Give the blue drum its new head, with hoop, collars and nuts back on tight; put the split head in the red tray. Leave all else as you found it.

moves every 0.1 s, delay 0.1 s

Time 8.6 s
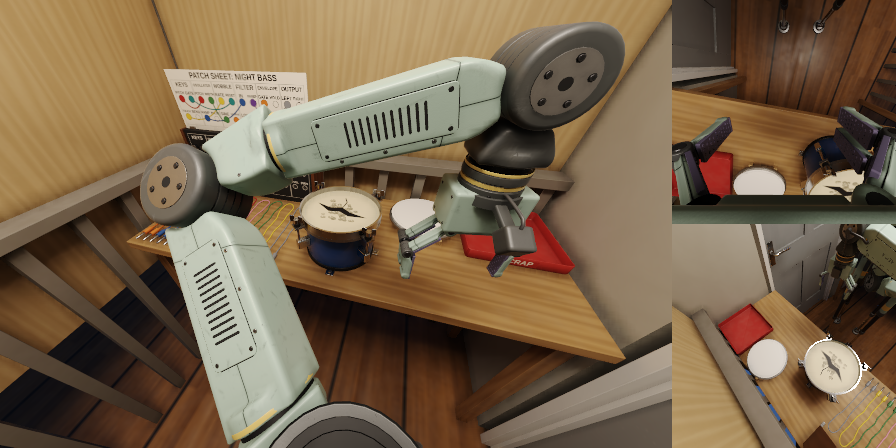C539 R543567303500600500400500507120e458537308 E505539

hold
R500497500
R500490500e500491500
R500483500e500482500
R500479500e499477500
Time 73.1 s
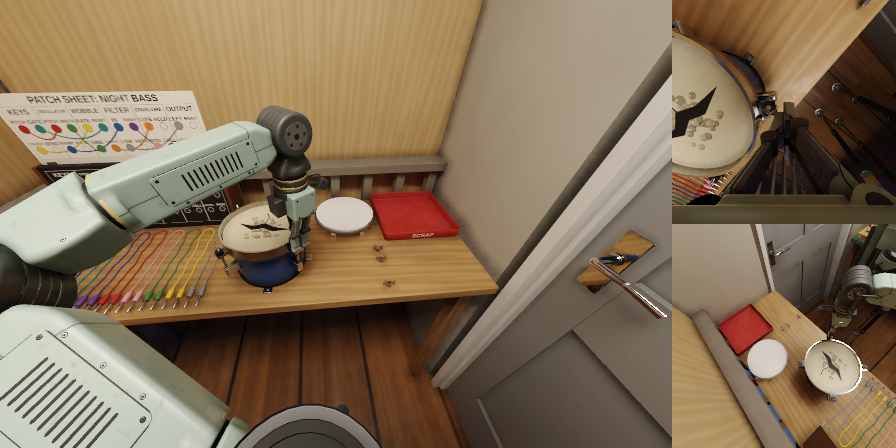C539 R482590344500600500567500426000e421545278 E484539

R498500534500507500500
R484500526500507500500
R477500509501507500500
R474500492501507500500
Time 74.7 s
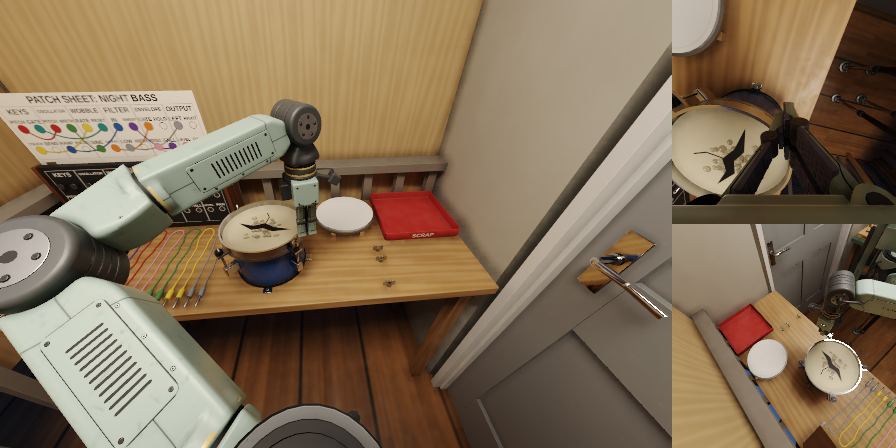C539 R480589353500600500532500405000e423550286 E484539

R464499489501507500500
R460500484500507500500
R477500475500507500500
R504500469500507500500
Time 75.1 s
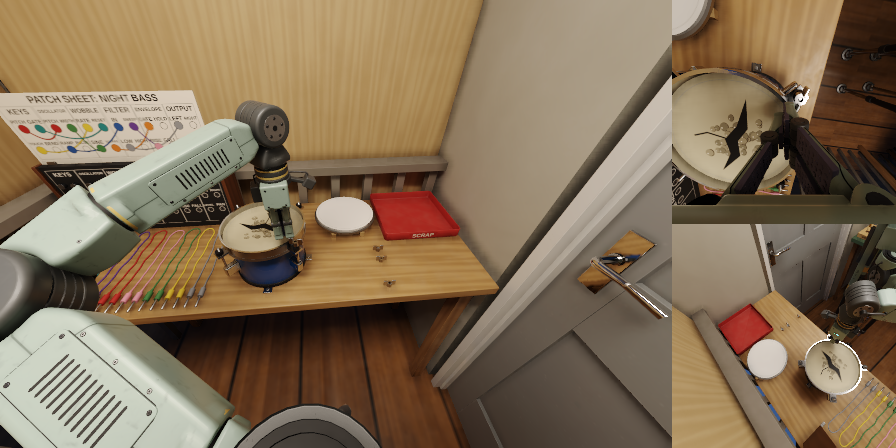C539 R467589345501600501521501402000e417553275 E484539

R526500473499508501500
R537500485499508501500
R539500506499507500500
R533500521500507500500
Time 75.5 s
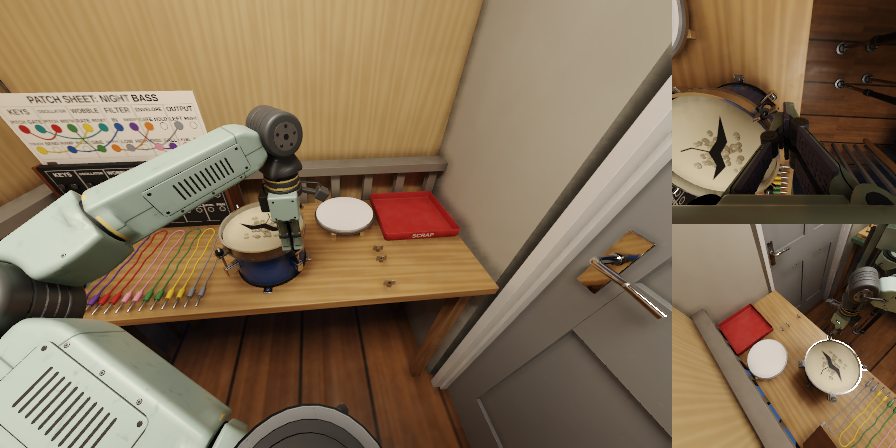C539 R480589341500600500512500401000e419552278 E484539

R517499530500507500500
R503499531500507499500
R486500520500507499500
R478500507501509500500
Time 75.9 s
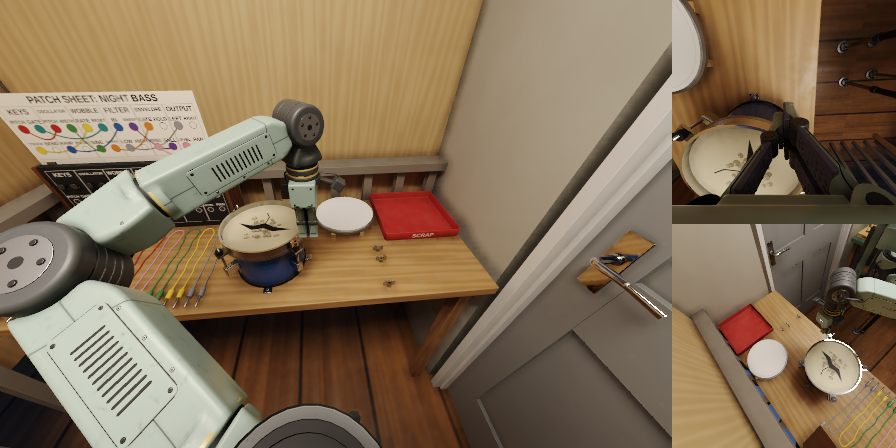C539 R482589351500600499502499400000e423552287 E484539

R482494500501521500500e495494488
R491489498500534500520e498493492
R496491489500541500500e496496490
R495497480500540500500e492498483
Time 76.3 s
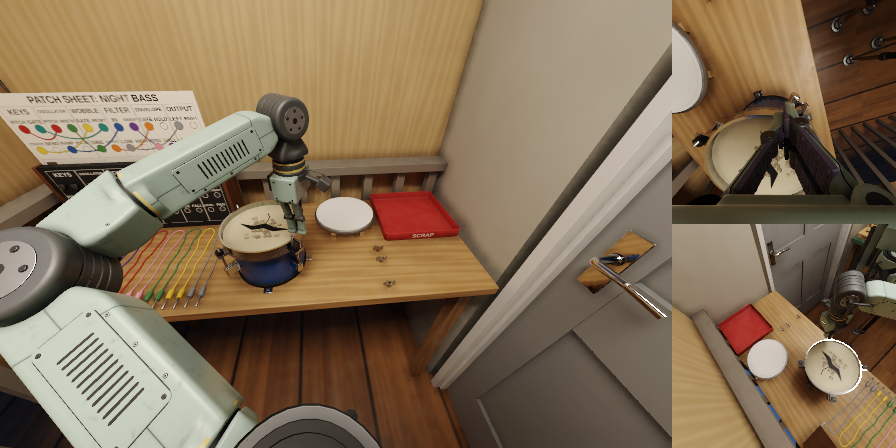C539 R477586349500600500455500411006e421551283 E484539

R495500483500526500500e493497484
R498500493500510500500
hold
hold
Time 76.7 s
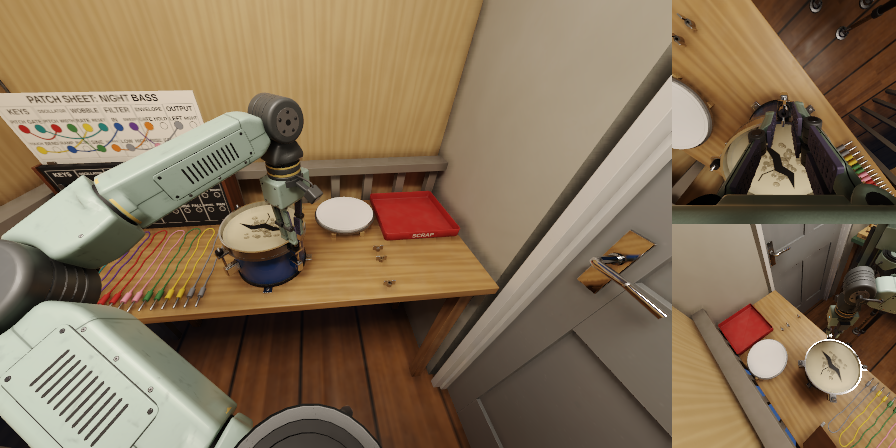C539 R476586346500600500441500419020e420550279 E484539

hold
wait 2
R500503500500502500500
R500505500500504500500
R500507500500505500500
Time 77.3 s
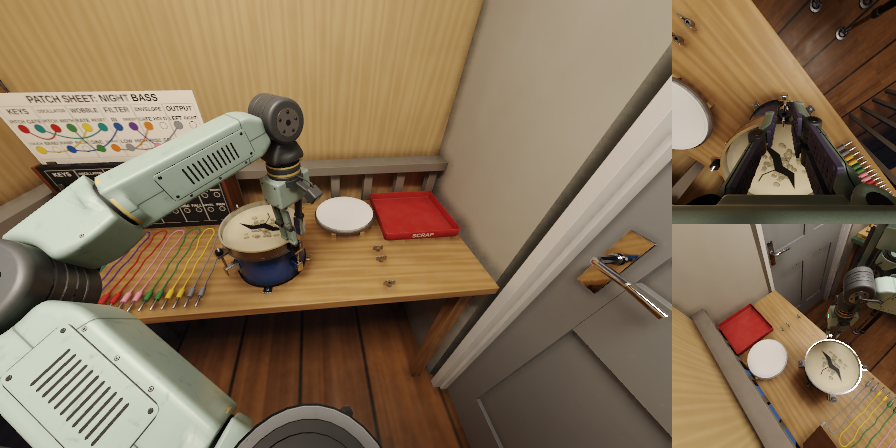C539 R476587346500600500440500420020e419551279 E484539

R500506500500504500480
R500504500
R500502500
hold
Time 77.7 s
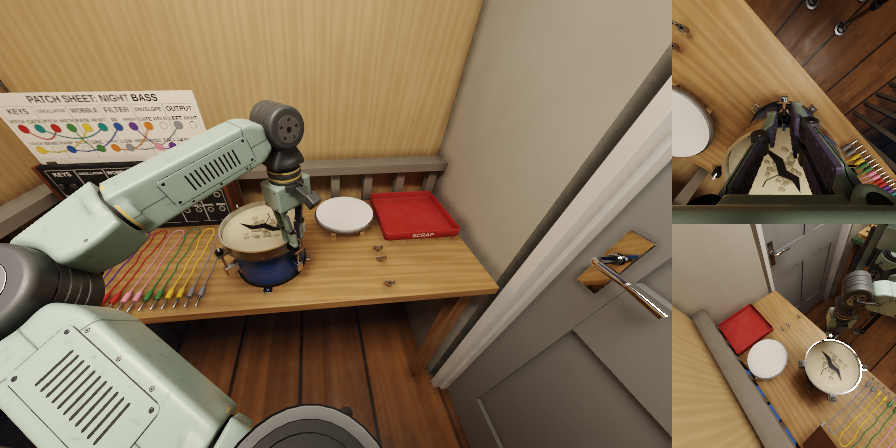C539 R476589346500600500436500423008e419552280 E484539

R500500500500497500500
R500500500500479500500
R500499500500458500500
R500499500500446500500
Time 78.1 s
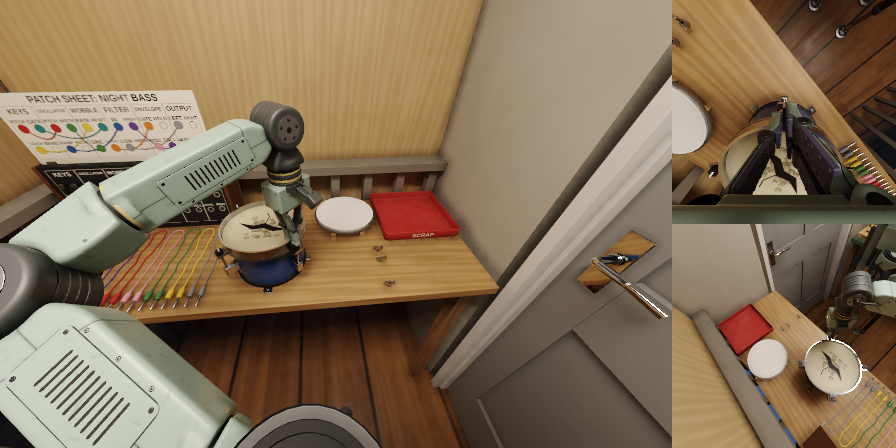C539 R476589346500600500452500412003e420549278 E484539

R500498500500444500500
R500498500500444500500e504487495
R500497500500447500500e503492497
R500497500500467500500
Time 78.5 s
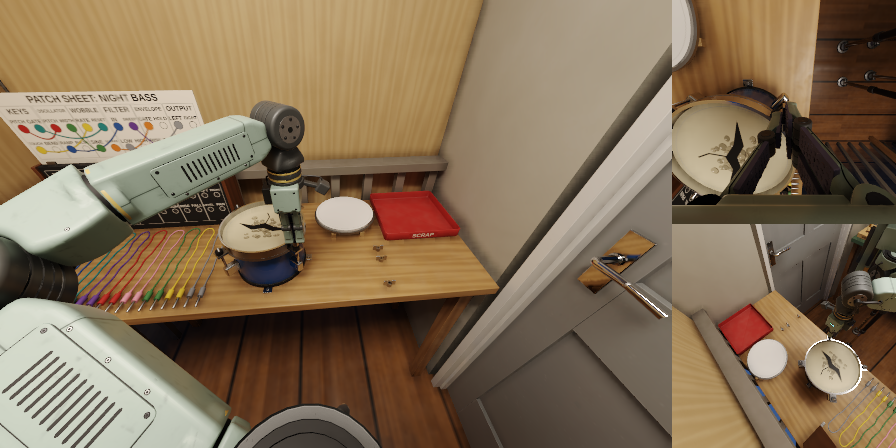C539 R476588346500600500529500404003e421543275 E484539

R500498500500486500500
hold
hold
hold
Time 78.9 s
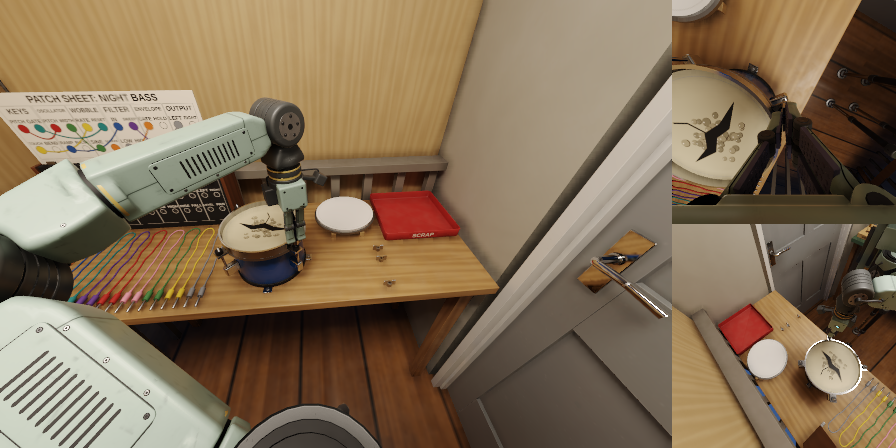C539 R476588346500600500548500412003e422542275 E484539

R500492500
R503485501500501500500
R514482502500503500500
R527486503500505500500e510500522
R542495506500508501500e514508535
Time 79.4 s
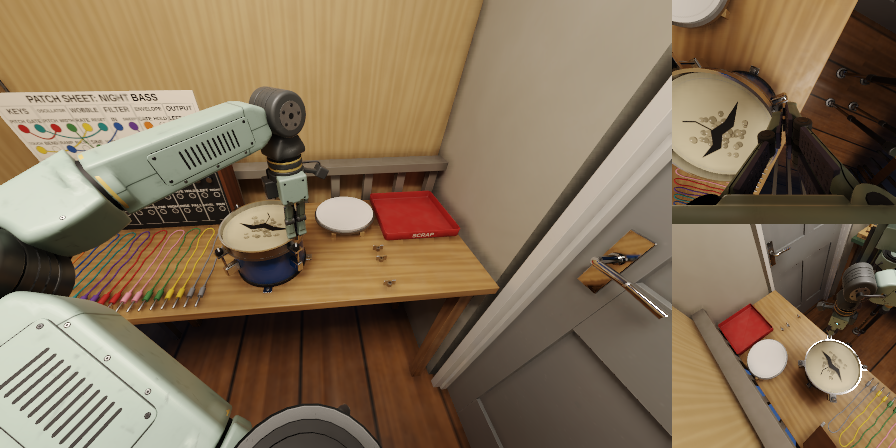C539 R479582346500600500545500411003e424540279 E484539

R553507508500510500500
R557519508500511500500
R557528508500510500500
R552535507500510499500
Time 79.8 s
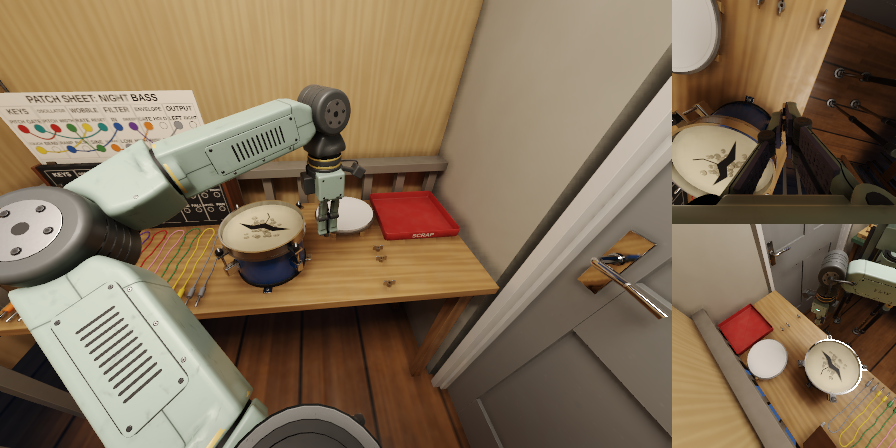C539 R501586349499600500533500405003e434543295 E484539

R549539507500509499500
R548542507501509499500
R548542507501509499500
R545540506501509499500
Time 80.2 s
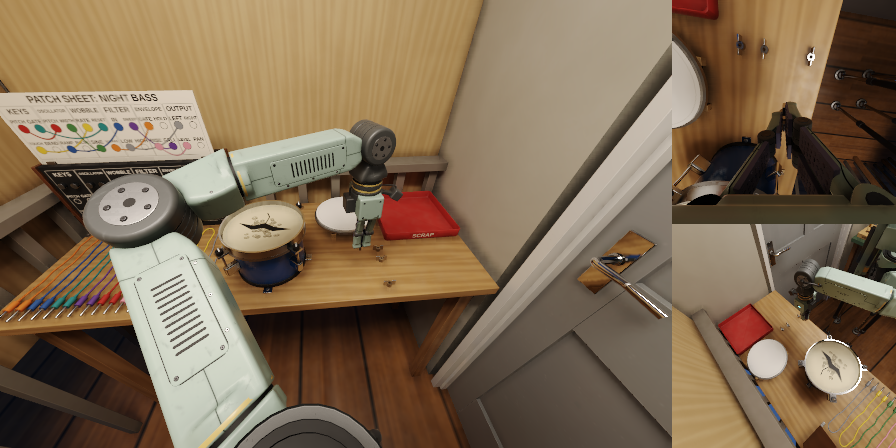C539 R523604353499600500518500402003e445549309 E484539

R539537505500507499500
R527532504500505499500
R515525503501503499500
R508521501
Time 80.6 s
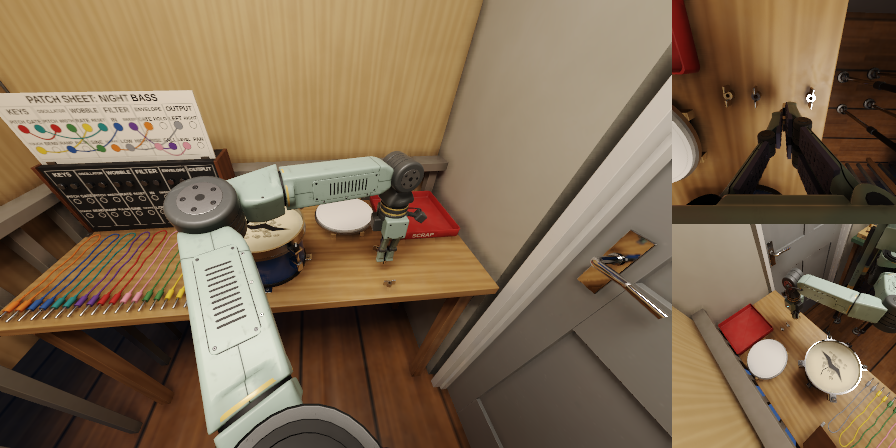C539 R535617354500600500511500401003e453555317 E484539

R504519500500501500500
R501518501
R500516500
R500509500
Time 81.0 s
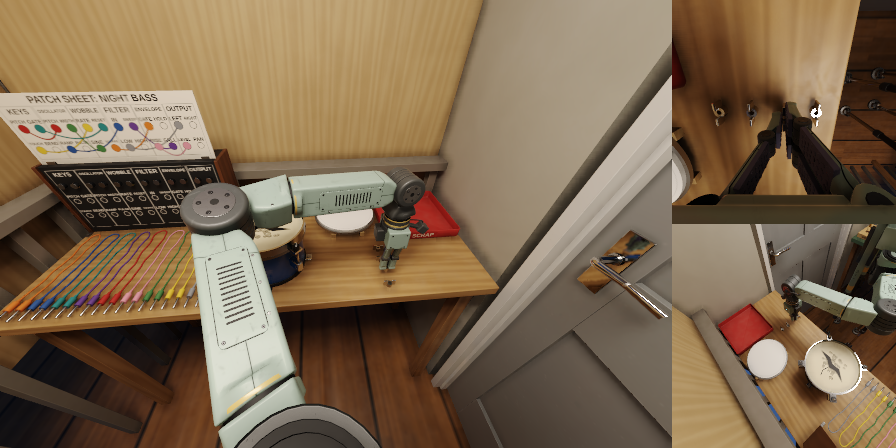C539 R537624355500600500509500400003e454558319 E484539

hold
hold
hold
R500500500500500500512
hold
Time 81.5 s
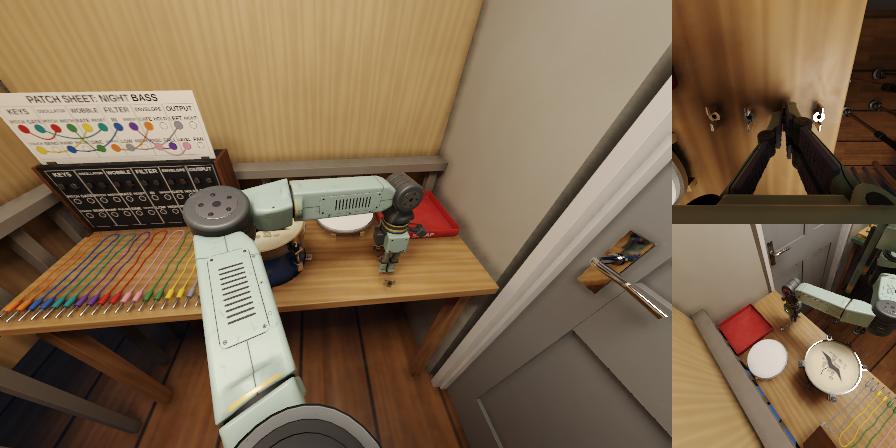C539 R537626355500600500509500400004e454558319 E484539

hold
hold
hold
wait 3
R499491500
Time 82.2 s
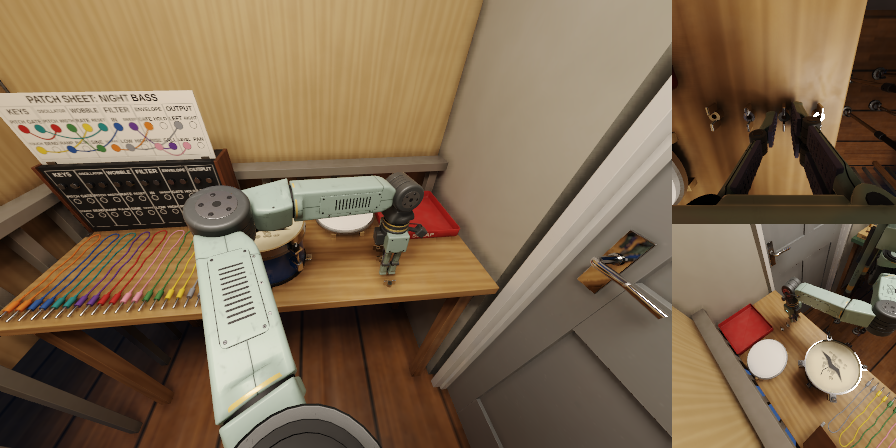C539 R537626355500600500509500400018e454558319 E484539

R496481501500501500510
R485467505500504500500
R473458509500508500500
R460455512500512500500
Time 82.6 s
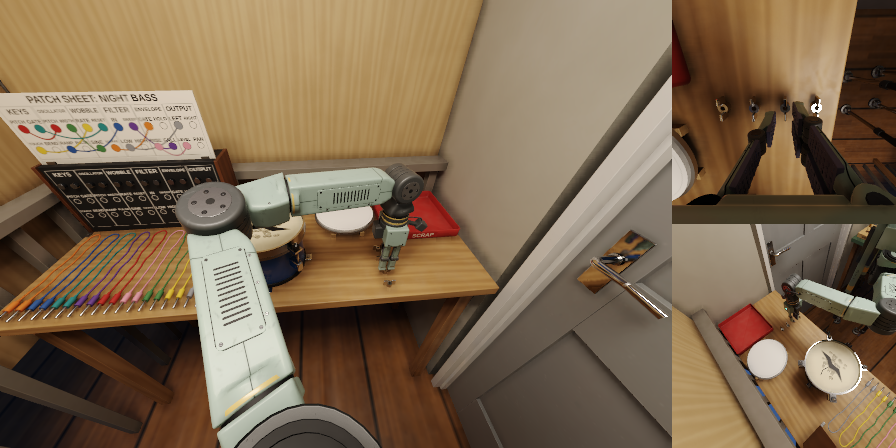C539 R533616356500600500506500400027e450554315 E484539

R453457514500514500500
R448459515500515500500
R447461516500516500500
R445465517500517501500
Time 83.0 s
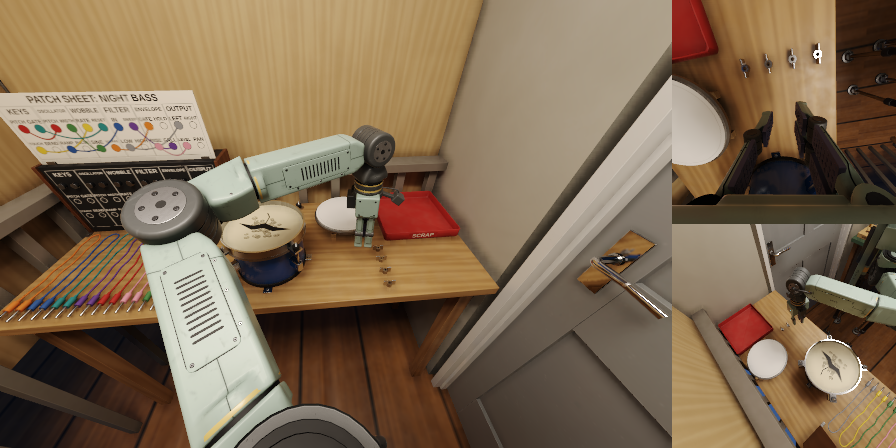C539 R511597362501600501483501402028e440550306 E484539

R441471518500518501500
R439482518499519501500
R436491519499519501500
R435496520500520501500
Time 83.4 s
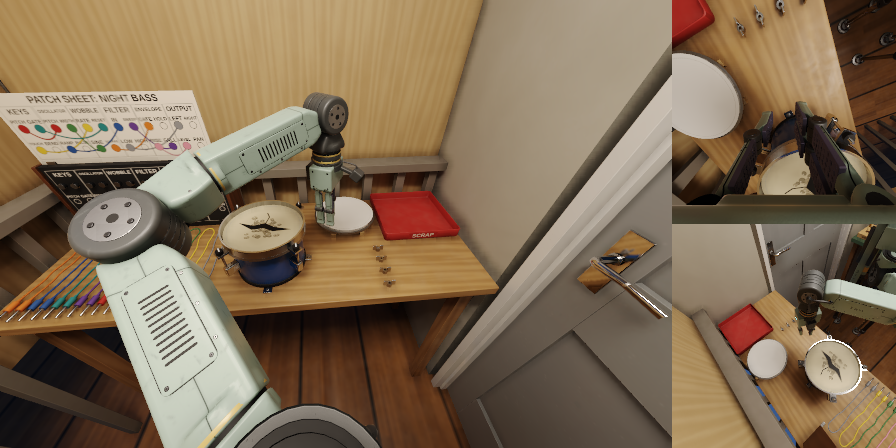C539 R489588368500600500460500408028e433551300 E484539

R434499520500520501500
R434501520500520501500e492497489
R435501520500520501500e495496491
R435500520501520501500e498500497
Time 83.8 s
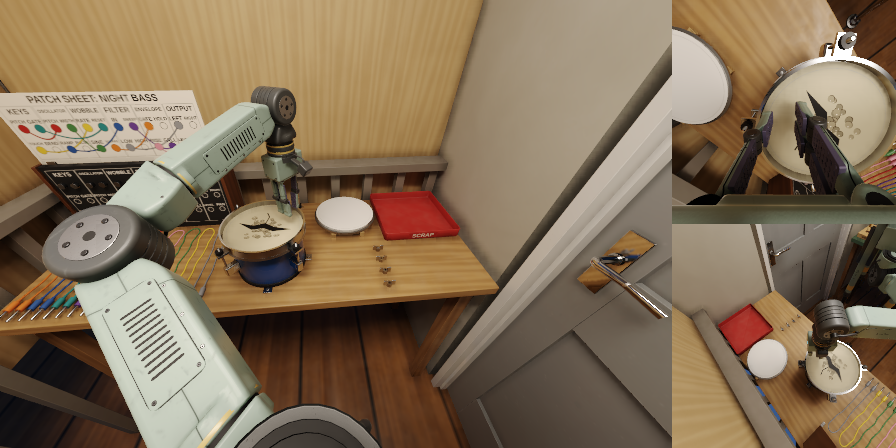C539 R462587376500600499437500423028e430552296 E484539

R434501521501521500500
R438502520501519501500
R443501518501518501500
R458500513500513501500
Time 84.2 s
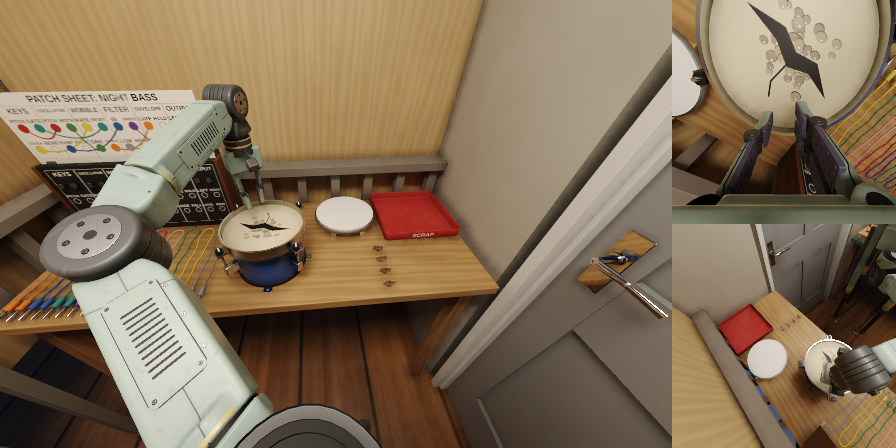C539 R435587384501600500418501443028e431554299 E484539

R473500509500508501500
R488500506501504502500
R496500503
hold
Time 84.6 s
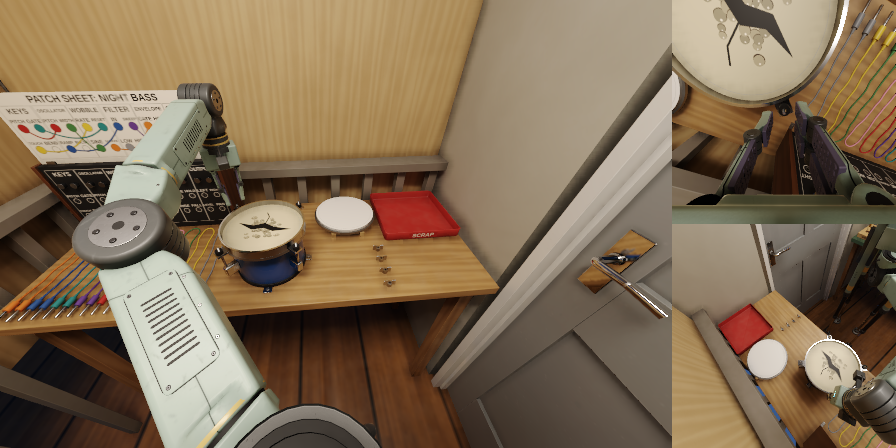C539 R425587387500600500412500453028e434554302 E484539

R500500500500500500500
hold
hold
R500507500
